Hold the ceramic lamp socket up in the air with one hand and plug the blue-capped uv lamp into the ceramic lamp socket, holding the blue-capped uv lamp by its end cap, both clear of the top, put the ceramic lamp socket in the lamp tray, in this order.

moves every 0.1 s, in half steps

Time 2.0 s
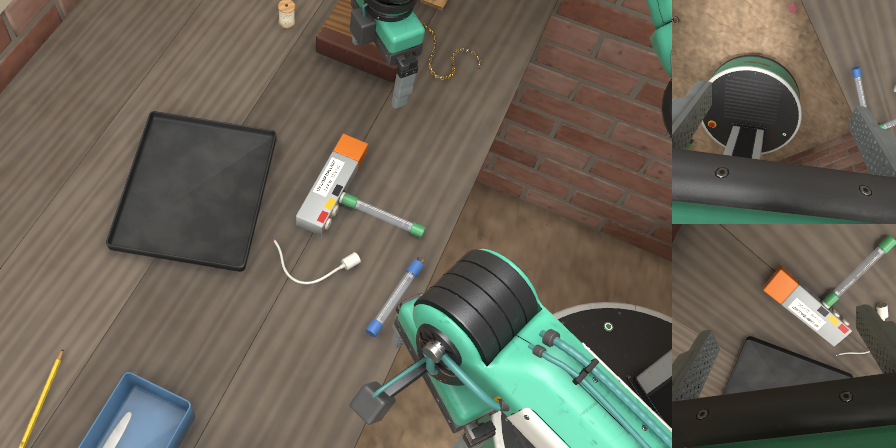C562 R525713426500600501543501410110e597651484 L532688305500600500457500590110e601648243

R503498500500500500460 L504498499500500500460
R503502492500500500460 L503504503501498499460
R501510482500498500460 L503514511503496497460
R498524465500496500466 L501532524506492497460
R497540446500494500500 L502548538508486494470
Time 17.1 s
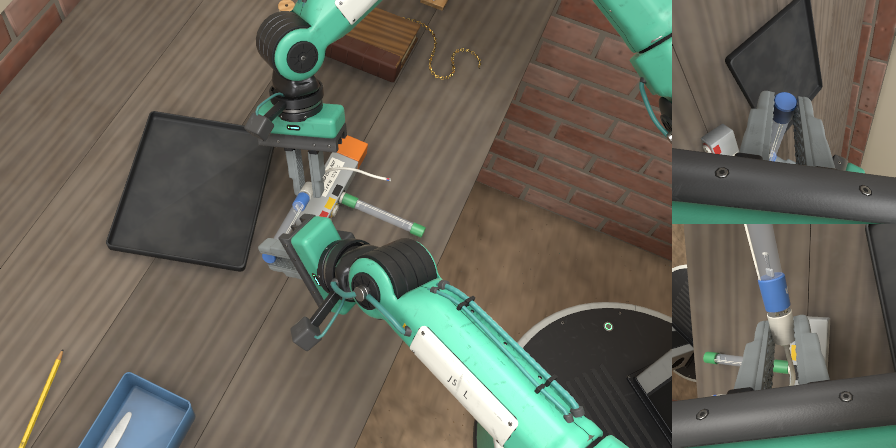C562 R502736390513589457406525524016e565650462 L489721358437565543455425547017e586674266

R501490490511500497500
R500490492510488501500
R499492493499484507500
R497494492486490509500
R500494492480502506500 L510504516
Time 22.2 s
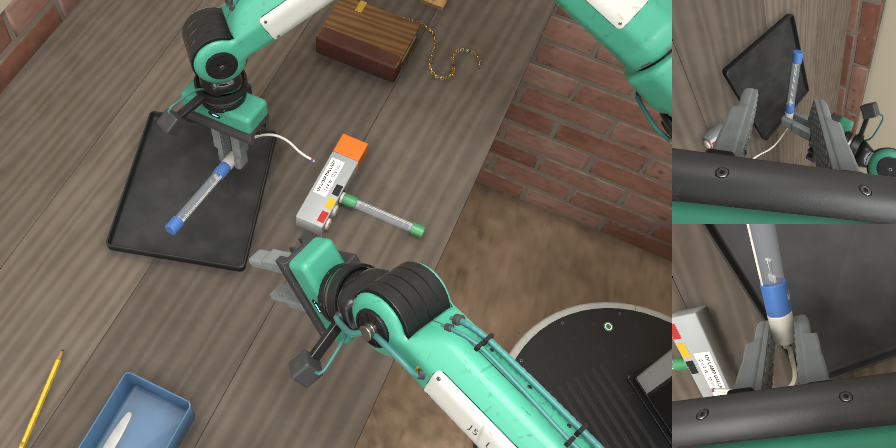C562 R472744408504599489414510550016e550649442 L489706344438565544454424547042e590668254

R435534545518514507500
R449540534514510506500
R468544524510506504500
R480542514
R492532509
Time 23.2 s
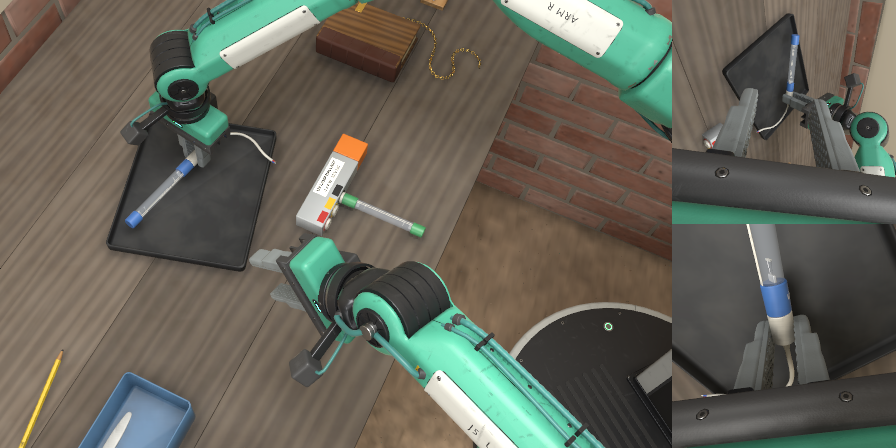C562 R458759417500600500418500557016e540661433 L489706345438565544454424547042e590668254

R503504500501502501500
R501514501
R503522500
R503524500
R503520500
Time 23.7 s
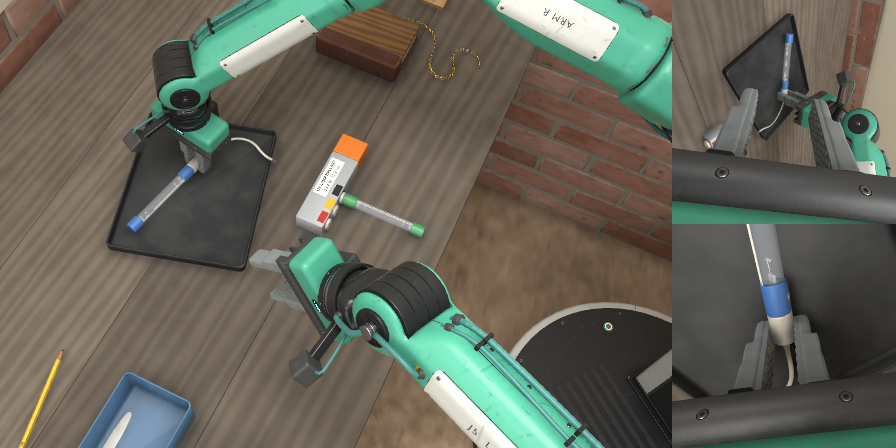C562 R458764417500600500418500558016e539663433 L489706345438565544454424547042e590668254

R503510500
hold
hold
hold
R504502499500500500517 L503498500
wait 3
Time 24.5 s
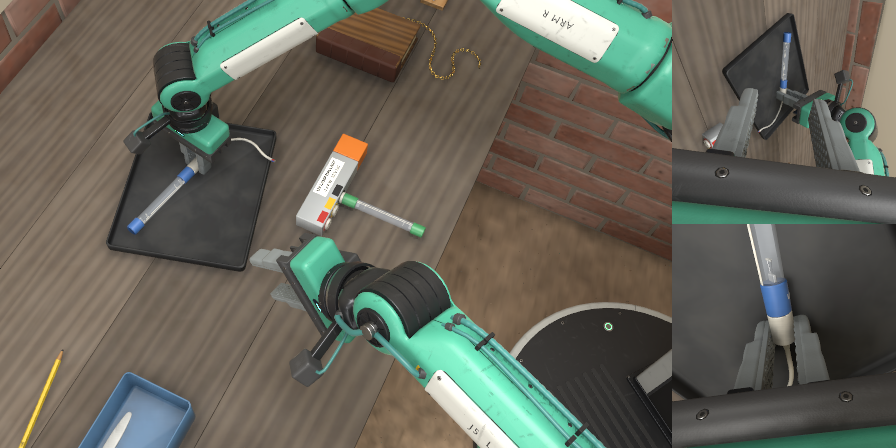C562 R458765417500600500418499558020e539664433 L489706345438565544454424547042e590668255

hold
hold
R501494499
R501482499
R503460497
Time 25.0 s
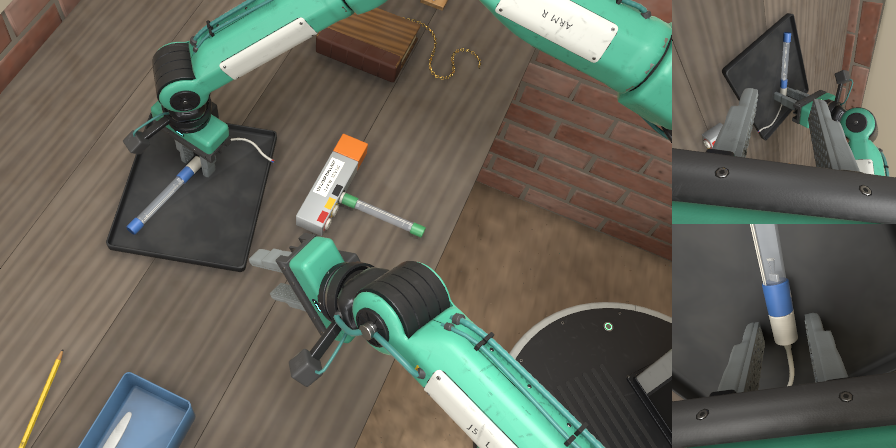C562 R458764417500600500418500558033e539664433 L489706345438565544454424547042e590668255

R504436499
R504414499
R503398500e514456497
R503402500e513464499
R503422497e510484507
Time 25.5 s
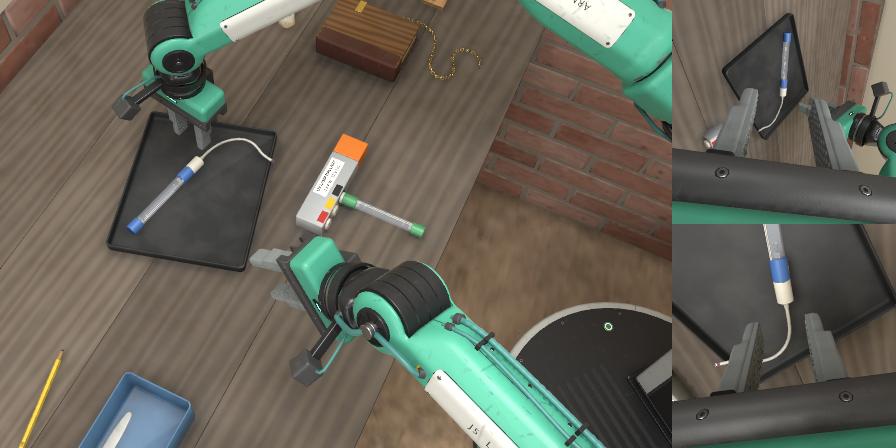C562 R458745418499600500418499558033e544653435 L489706345438565544454424547042e590668254

R503452500e503500508
R503478500e497504500
Re493508496
hold
hold
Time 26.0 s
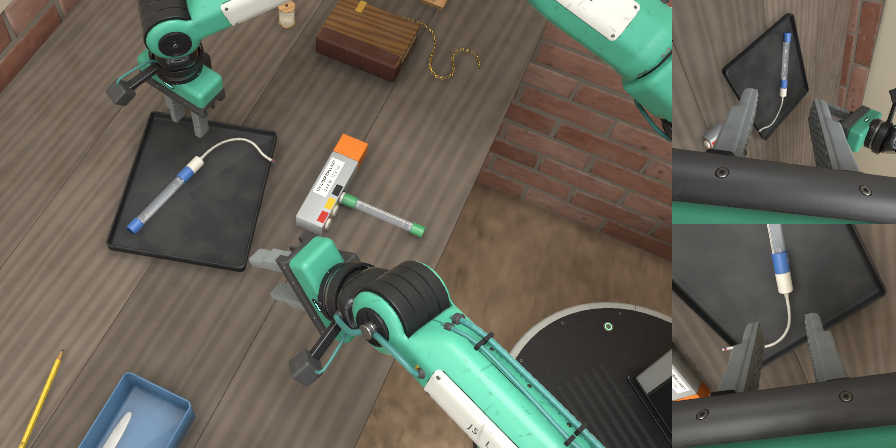C562 R458736417500600500418500558033e545652437 L489706345438565544454424547042e590668255

R503496500
hold
hold
hold
hold
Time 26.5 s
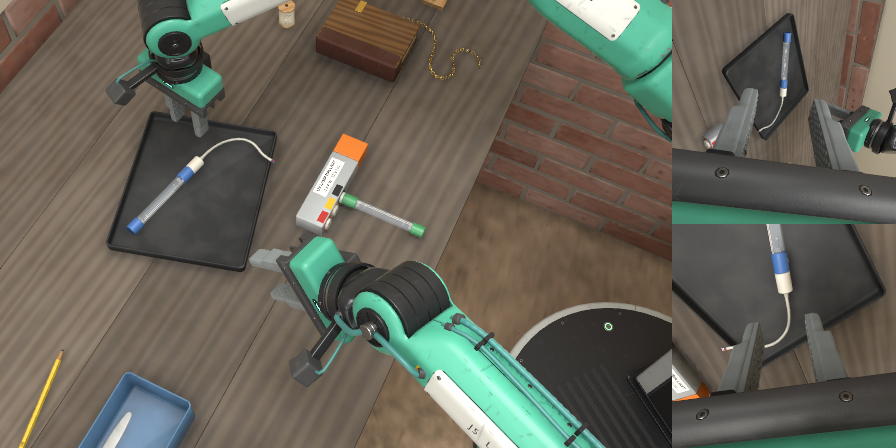C562 R458736417500600500418500558033e545652437 L489706345438565544454424547042e590668254

hold
hold
hold
hold
hold
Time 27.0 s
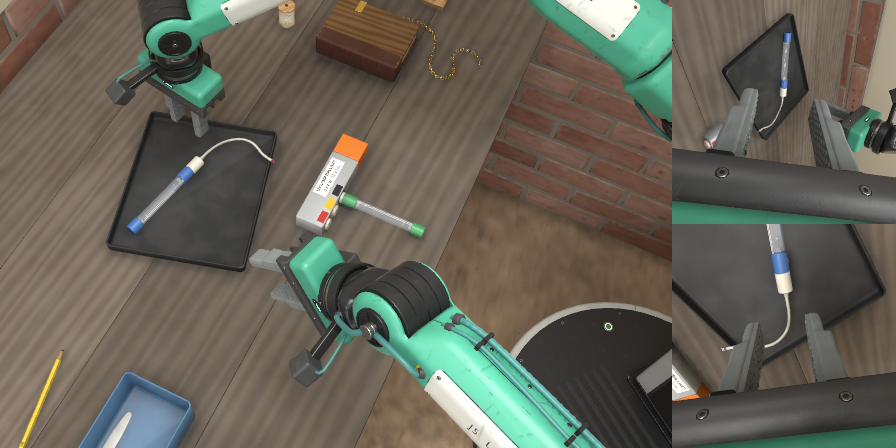C562 R458736417500600500418500558033e545652437 L489706345438565544454424547042e590668254

done
